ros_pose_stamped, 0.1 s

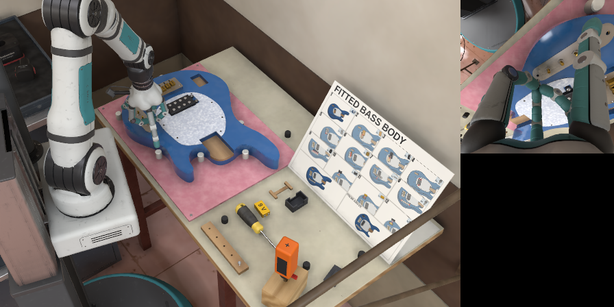R 287 331 82, 0 0 -100, 96 28 0, 3, tips 0 -9 132, 100 -33 140, 7 9 133, -6 6 132, -97 -32 141. Base. Camera 119 -972 1354, 21 64 -74, 94 -33 -2
pose: {position: {x: 0.2872, y: 0.3310, z: 0.0816}, orientation: {x: 0.602, y: 0.799, z: 0.001, w: 0.001}}
gripper: {position: 0.0035}
thumb: {thumb_x: 0.0000, thumb_y: -0.0093, thumb_z: 0.1323}
index: {index_x: 0.0999, index_y: -0.0326, index_z: 0.1399}
middle: {middle_x: 0.0074, middle_y: 0.0088, middle_z: 0.1327}
ring: {ring_x: -0.0057, ring_y: 0.0063, ring_z: 0.1324}
little: {little_x: -0.0974, little_y: -0.0316, little_z: 0.1407}
base: {forward: 0.0000, left: 0.0000, turn_left: 0.000}

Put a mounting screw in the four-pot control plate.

pose: {position: {x: 0.2881, y: 0.3306, z: 0.0749}, orientation: {x: 0.602, y: 0.799, z: 0.001, w: 0.000}}
gripper: {position: 0.0000}
thumb: {thumb_x: 0.0000, thumb_y: -0.0076, thumb_z: 0.1311}
index: {index_x: 0.1045, index_y: -0.0342, index_z: 0.1361}
middle: {middle_x: 0.0048, middle_y: 0.0070, middle_z: 0.1308}
ring: {ring_x: -0.0036, ring_y: 0.0054, ring_z: 0.1309}
little: {little_x: -0.0975, little_y: -0.0316, little_z: 0.1407}
